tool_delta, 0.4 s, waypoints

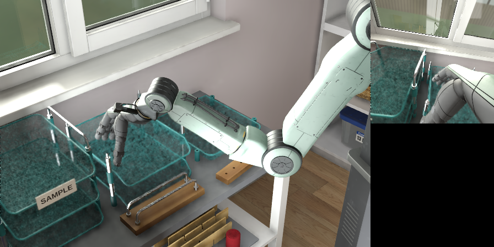R -233 820 1111, -39 90 -19, -44 0 90, 115, tips 19 -13 147, 27 125 149, 5 126 150, -16 126 146. Base. Camera 1032, -1 56 83, 100 3 0

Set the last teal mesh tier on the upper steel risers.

R495504495502499496489t500510501i500492501m500494500r500495500 B500500500
